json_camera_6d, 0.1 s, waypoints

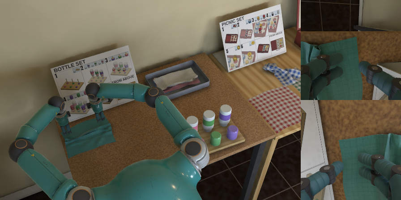R -269 79 1808, -1 53 85, 38 79 -49, 21, tips 0 -20 145, 12 19 147, -12 19 147. L -429 140 1763, -2 53 85, -36 -79 49, 22, tips 0 20 146, 12 -19 146, -12 -19 147. Base. Camera 1405, -6 -68 -73
{"right": {"position": [-0.269, 0.079, 1.808], "rotation": [0.926, -0.314, 0.210, 0.378, 0.788, -0.487], "gripper": 0.021, "thumb": [0.000, -0.020, 0.145], "index": [0.012, 0.019, 0.147], "middle": [-0.012, 0.019, 0.147]}, "left": {"position": [-0.429, 0.140, 1.763], "rotation": [-0.932, 0.299, -0.206, -0.363, -0.791, 0.493], "gripper": 0.022, "thumb": [0.000, 0.020, 0.146], "index": [0.012, -0.019, 0.146], "middle": [-0.012, -0.019, 0.147]}, "base": [0.000, 0.000, 0.000]}

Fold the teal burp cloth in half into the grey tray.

{"right": {"position": [-0.269, 0.090, 1.821], "rotation": [0.926, -0.316, 0.208, 0.378, 0.774, -0.508], "gripper": 0.022, "thumb": [0.000, -0.020, 0.146], "index": [0.012, 0.019, 0.146], "middle": [-0.012, 0.019, 0.146]}, "left": {"position": [-0.428, 0.152, 1.776], "rotation": [-0.932, 0.299, -0.207, -0.363, -0.780, 0.510], "gripper": 0.022, "thumb": [0.000, 0.021, 0.146], "index": [0.012, -0.019, 0.146], "middle": [-0.012, -0.019, 0.147]}, "base": [0.000, 0.000, 0.000]}
